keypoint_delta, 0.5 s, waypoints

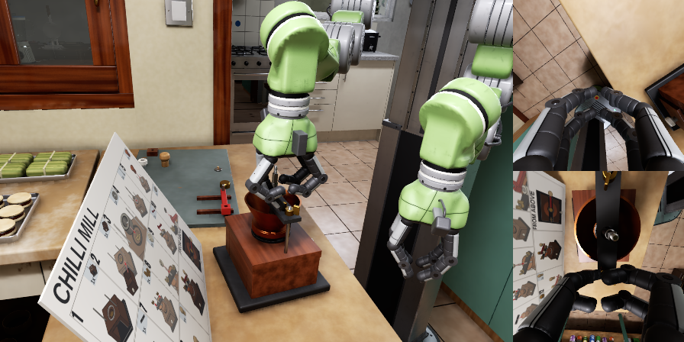R 53 295 528, 0 100 0, 93 0 37, 0, tips -1 0 147, 18 11 109, -18 11 109, -18 -11 108. L 275 375 480, 0 100 0, -94 0 33, 4, tips 18 10 147, 18 -10 147, -18 -10 147, -18 10 147. Base. Camera 490, 2 42 91, 100 -5 0

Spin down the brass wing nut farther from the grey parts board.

R527501516500500501500500501t501498501i500500500m500500500r500500500 L500499501505500498497500501t500500499i500500500m500500500r500500500 B500500500
